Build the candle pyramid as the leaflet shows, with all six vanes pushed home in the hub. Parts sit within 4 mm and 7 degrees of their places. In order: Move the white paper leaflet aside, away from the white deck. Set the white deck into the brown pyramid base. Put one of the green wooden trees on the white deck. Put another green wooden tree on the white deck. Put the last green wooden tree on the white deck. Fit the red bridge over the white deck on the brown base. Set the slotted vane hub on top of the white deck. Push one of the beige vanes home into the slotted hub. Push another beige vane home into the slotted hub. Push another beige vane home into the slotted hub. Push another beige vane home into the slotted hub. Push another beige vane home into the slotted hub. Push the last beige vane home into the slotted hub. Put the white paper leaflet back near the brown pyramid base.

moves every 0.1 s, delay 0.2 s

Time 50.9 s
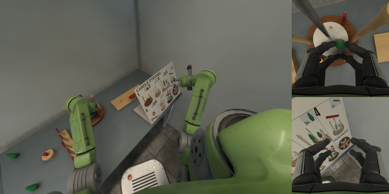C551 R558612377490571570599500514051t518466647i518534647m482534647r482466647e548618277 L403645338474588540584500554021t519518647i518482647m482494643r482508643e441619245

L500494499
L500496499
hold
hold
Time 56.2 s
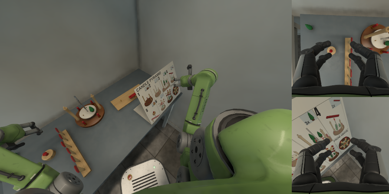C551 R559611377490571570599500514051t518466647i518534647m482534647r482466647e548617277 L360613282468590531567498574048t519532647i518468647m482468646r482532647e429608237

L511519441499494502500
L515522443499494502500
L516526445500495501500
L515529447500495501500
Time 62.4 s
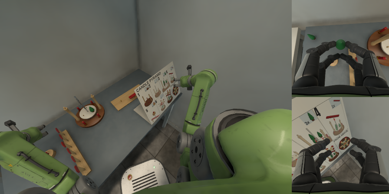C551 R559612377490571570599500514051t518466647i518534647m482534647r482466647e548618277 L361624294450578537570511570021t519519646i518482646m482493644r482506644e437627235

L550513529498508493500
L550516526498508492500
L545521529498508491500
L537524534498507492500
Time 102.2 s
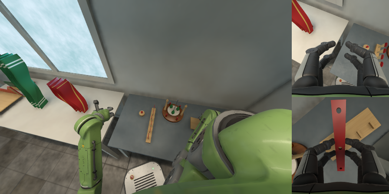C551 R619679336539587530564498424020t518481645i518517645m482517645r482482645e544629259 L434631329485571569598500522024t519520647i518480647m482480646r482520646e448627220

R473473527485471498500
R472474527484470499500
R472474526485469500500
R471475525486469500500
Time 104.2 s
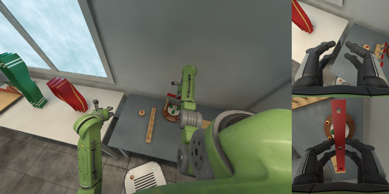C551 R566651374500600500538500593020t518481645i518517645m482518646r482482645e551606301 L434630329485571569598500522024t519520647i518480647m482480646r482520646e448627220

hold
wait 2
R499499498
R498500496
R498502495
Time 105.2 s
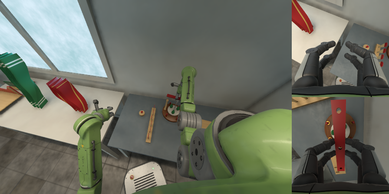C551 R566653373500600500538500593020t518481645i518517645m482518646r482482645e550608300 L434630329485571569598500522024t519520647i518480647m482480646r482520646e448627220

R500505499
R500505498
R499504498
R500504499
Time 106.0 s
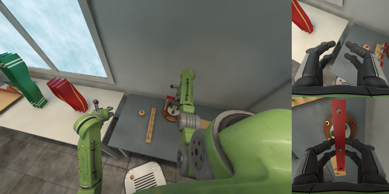C551 R566658373500600500538500593020t518481645i518517645m482518646r482482645e550611299 L434630329485571569598500522024t519520647i518480647m482480646r482520646e448627220

R499505498
R500505498
R500505499
R500504499
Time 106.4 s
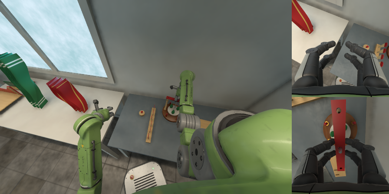C551 R565661373500600500538500593020t518481645i518517645m482518646r482482645e550612299 L434630329485571569598500522024t519520647i518480647m482480646r482520646e448627220

R499505499
R499505499
R500505499
R500504499
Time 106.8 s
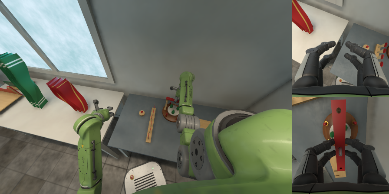C551 R565663373500600500538500593020t518481645i518517645m482518646r482482645e550613299 L434630329485571569598500522024t519520647i518480647m482480646r482520646e448627220

R500504498
R499505498
R499506499
R499505499
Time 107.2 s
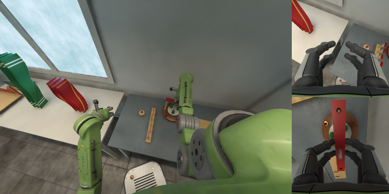C551 R565666373500600500538500593020t518481645i518517645m482518646r482482645e550614298 L434630329485571569598500522024t519520647i518480647m482480646r482520646e448627220

R499504499
R499503499
hold
hold
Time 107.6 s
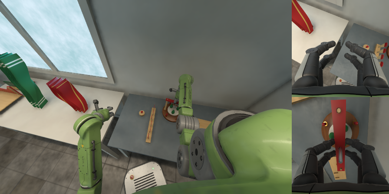C551 R565668373500600500538500593020t518482645i518517645m482518646r482482645e550615298 L434630329485571569598500522024t519520647i518480647m482480646r482520646e448627220

hold
Rt500509497i500486495m500486495r500516494
Rt500499500i500499500m500499500r500501500
Ri500501500m500501500r500499500
Rt500499500i500501500m500501500r500499500
Rt500498500i500502500m500502500r500499500
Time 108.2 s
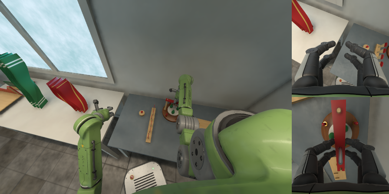C551 R565668374500600500538500593022t518480646i518519646m482519646r482481646e550615299 L434630329485571569598500522024t519520647i518480647m482480646r482520646e448627221

Rt500498500i500502500m500502500r500498500
Rt500496500i500504500m500504500r500496500
Rt500498500i500503500m500503500
Rt500498500i500504500m500504500r500496500
Rt500498500i500503500m500503500
Rt500498501i500503501m500503501
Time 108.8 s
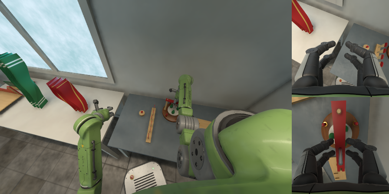C551 R565668373500600500538500593030t518476646i518523646m482523646r482477646e550615298 L434630329485571569598500522024t519520647i518480647m482480646r482520646e448627220

Rt500498501r500498501
hold
Ri500501500
hold
R500494499
R500484499
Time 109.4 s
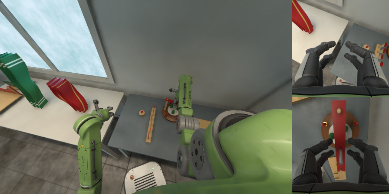C551 R565668373500600500538500593037t518473647i518527647m482527647r482473647e550615298 L434630329485571569598500522024t519520647i518480647m482480646r482520646e448627220

R498474499501501500500
R493469499503501500500
R482473501509502501500t500494500i500505500m500505500r500495500
R468483504516504503500t500489500i500511500m500511500r500490500
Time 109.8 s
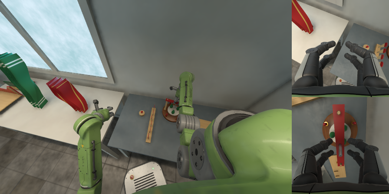C551 R565661374500600501538499592037t518473647i518527646m482527647r482473647e550613298 L434630329485571569598500522024t519520647i518480647m482480646r482520646e448627220

R455498507522505504500t500484500i500516500m500516500r500484500
R446512508526506505500t500485500i500515500m500516500r500485500
R441521508525506506500
R440524507520506506500
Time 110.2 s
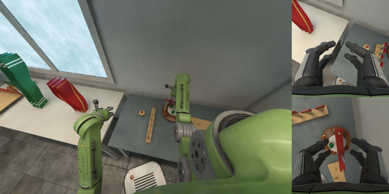C551 R550656377497597526544478587061t518461647i518538647m482538647r482462647e546616289 L434630329484571569598500522024t519520647i518480647m482480646r482520646e448627220

R440524505512506505500t500499500m500502499
R440524503504506504500
R438524501496507504500
R438523499489507502500
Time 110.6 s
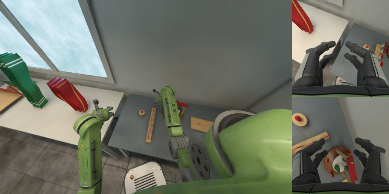C551 R523667381494588548555463575075t518454647i518545647m482546647r482455647e538627276 L434630329484571569598500522024t519520647i518480647m482480646r482520646e448627221

R439522497482506501500
R441521496476506500500
R448522495475505499500
R455524495477504499500
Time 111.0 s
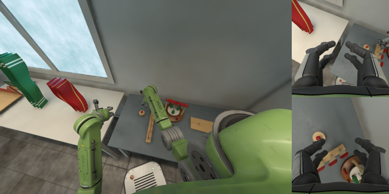C551 R497678379497596526563481575075t518454647i518545647m482546646r482455647e528620292 L434630329484571569598500522024t519520647i518480647m482480646r482520646e448627221

R467525495483503499500
R481521496490502499500
R492516497496501500500
R499509498499501501500
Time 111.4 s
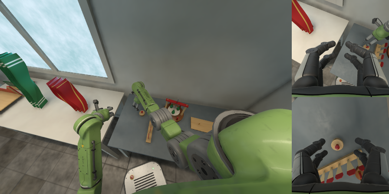C551 R484687377500600502566498575075t518454647i518545647m482546646r482454647e518612306 L434630328485571569598500522024t519520647i518480647m482480646r482520646e449627220

R501504499
hold
hold
hold
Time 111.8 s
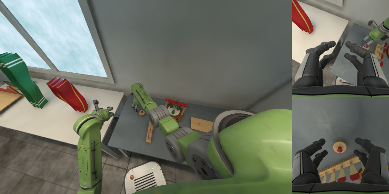C551 R482691377500600500567500574075t518454647i518545647m482546646r482455647e515610310 L434630328485571569598500522024t519520647i518480647m482480646r482520646e448627220

hold
hold
hold
hold
hold
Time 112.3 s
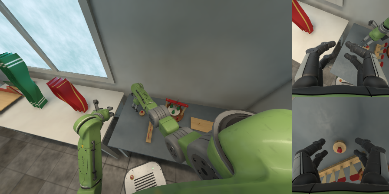C551 R482691377500600500567500574075t518454647i518545647m482546646r482455647e516610309 L434630329485571569598500522024t519520647i518480647m482480646r482520646e448627220

hold
R501499499
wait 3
R505504495500509500500
R510508491500518500500t500503500i500497500m500497500r500502500
R514514486500517500500t500505500i500495500m500495500r500505500
R514517485500511500500m500495500
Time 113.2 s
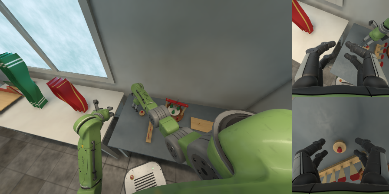C551 R483691376500600500570500571075t518454647i518545647m482546646r482455647e516611309 L434630329485571569598500522024t519520647i518480647m482480646r482520646e448627220

R511522485500505500500t500505500i500495500m500495500r500505500
R507523489t500501500i500498500m500498500r500501500
R504520494t500507499i500489499m500489499r500510499
R502516497t500502500i500498500m500498500r500502500
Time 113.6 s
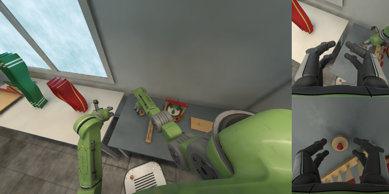C551 R488698371500600500582500557066t518459647i518541647m482541646r482459647e520616304 L434630329485571569598500522024t519520647i518480647m482480646r482520646e448627220

R500510499t500507499i500490499m500490499r500510499
R500506499t500499500i500503500m500503500r500498500
hold
Rm500505501
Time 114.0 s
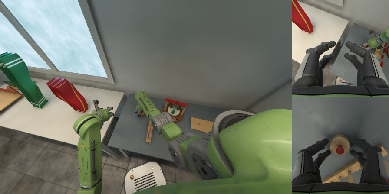C551 R489706370500600500582500557052t518465646i518533646m482534646r482466646e520618303 L434630329485571569598500522024t519520647i518480647m482480646r482520646e448627220

hold
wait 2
Rt500502500i500497500m500496500r500503500
R500499499501501500500t500509499i500487498m500486498r500514498
Rt500504500i500496500m500495500r500505500
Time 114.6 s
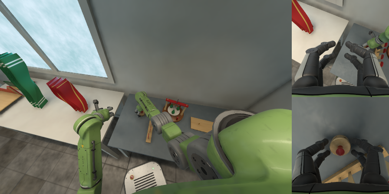C551 R489706370500600500582500558059t518463646i518537646m482538647r482463646e520618304 L434630329485571569598500522024t519520647i518480647m482480646r482520646e448627220

Rt500508500i500493500m500493500r500507500
Rt500503501i500497501m500496501r500503501
Rt500504501
Rt500499500i500501500m500495500r500501500
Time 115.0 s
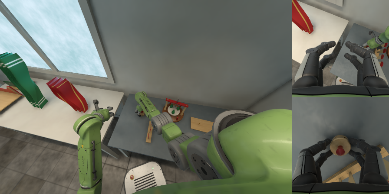C551 R489706370500600501582500557044t518470646i518530646m482530646r482471646e520618303 L434630329485571569598500522024t519520647i518480647m482480646r482520646e448627220

Rt500513496i500482495m500482494r500518494
Rt500526490i500465486m500465485r500535485
Rt500534484i500455476m500456475r500546475
Rt500532486i500458478m500457477
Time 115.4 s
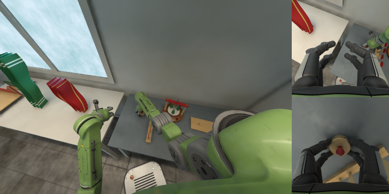C551 R489706369500600501582500557036t519473646i518525645m482525646r482474646e520618303 L434630329485571569598500522024t519520647i518480647m482480646r482520646e448627220

Rt500530487i500459479m500458478r500542478
Rt499529488i500460480m500459479r500540479
Rt499528488i500461481m500460480r500539480
R501497500t499527489i500463482m500461481r500538481
R501486500500498500500
R501474500501494501500
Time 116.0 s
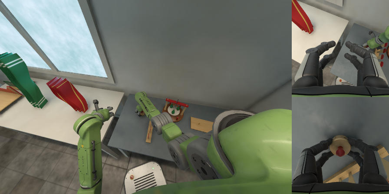C551 R489706369500600501582500557034t519475645i518525645m482525645r482476645e520618303 L434630329485571569598500522024t519520647i518480647m482480646r482520646e448627220

R501462502504485501500
R501454504507476501500m500462481
R501451506508470501500
R501454507509467500500
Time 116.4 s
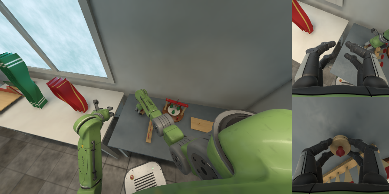C551 R489697370499600503576499565034t519475645i518525645m482525645r482476645e522617300 L434630329485571569598500522024t519520647i518480647m482480646r482520646e448627220

R502457508510465499500
R502460508511465498500
R501462508511466497500
R501463507512466495500
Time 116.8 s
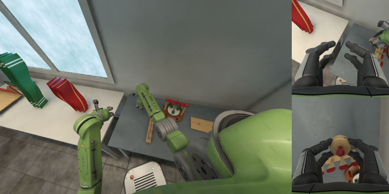C551 R489676374493598517533486593034t519475645i518525645m482525645r482476645e525617293 L434630329485571569598500522024t519520647i518480647m482480646r482520646e448627221

R501463507512466494500
R502462507513467494500
R502462507513467493500
R502463507514468491500
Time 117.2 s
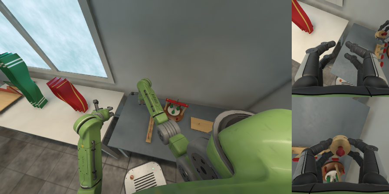C551 R490662378489595528490471595034t519475645i518525645m482525645r482476645e527617291 L434630329485571569598500522024t519520647i518480647m482480646r482520646e448627220

R501464508514468490500
R501466507513470490500
R501471506511476491500
R501480503509483493500
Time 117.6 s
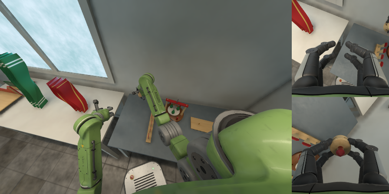C551 R490647382484590540445458573034t519475645i518525645m482525645r482476645e528616290 L434630329485571569598500522024t519520647i518480647m482480646r482520646e448627220

R501489501
R500496500501497499500
Re497513507
Re497514506
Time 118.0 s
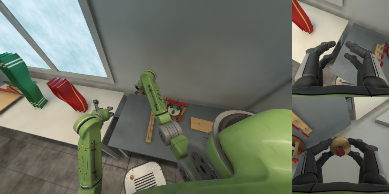C551 R490638384481587546425457550034t519475645i518525645m482525645r482476645e528616290 L434630329485571569598500522024t519520647i518480647m482480646r482520646e448627220

hold
hold
B499499499
B496492491
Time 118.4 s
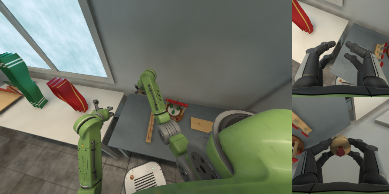C551 R490638384481587546425457550034t519475645i518525645m482525645r482476645e528618291 L434630329485571569598500522024t519520647i518480647m482480646r482520646e448627220

B491480477
B484466461
B479455449
R511499499 B476449443
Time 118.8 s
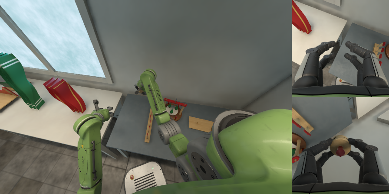C551 R491638384482587546424458550034t519475645i518525645m482525645r482476645e531618291 L435631329485571569598499522024t519520647i518480647m482480647r482520646e451627220

B477450445
B479456451
B485468463
B492482478
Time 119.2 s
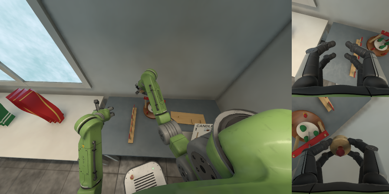C551 R490638383481587546425457550034t519475645i518525645m482525645r482476645e528618289 L434630328484571569598501522024t519520647i518480647m482480647r482520646e448627220

hold
hold
hold
Rt499526489i501463482m501462481r501538481
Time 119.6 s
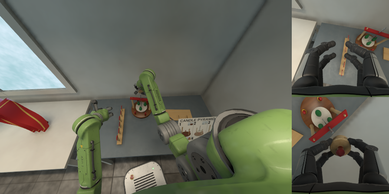C551 R488637384481587546425457550034t519475645i518525645m482525645r482476645e524618292 L432630329484571569597500522024t519520647i518480647m482480647r482520646e445627221

Ri501463482m501462482r501538481
hold
Rt499527489i501463481m501461481r501538480
Ri501462481m501461481r501538480
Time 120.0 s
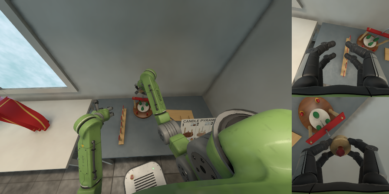C551 R491638384481587546425457550034t519475645i518525645m482525645r482476645e529618291 L435630329485571569598500522024t519520647i518480647m482480647r482520646e450627220

Ri501462481m501461481r501538480
Ri501462481m501461481r501538480
R499499499499502501500i501462481m501461481r501538480
R501500498495510504500i501462481m501461481r501538480
